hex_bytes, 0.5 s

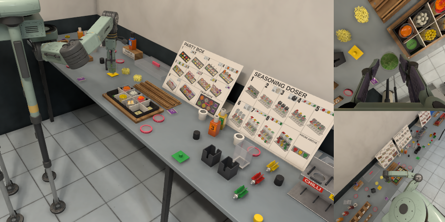R -259 658 1438, 0 100 1, 7 1 -100, 51. Base. Camera 819, 4 55 83, 100 -7 0

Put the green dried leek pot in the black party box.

941C6B9BE7FC7FDA399A3800800800
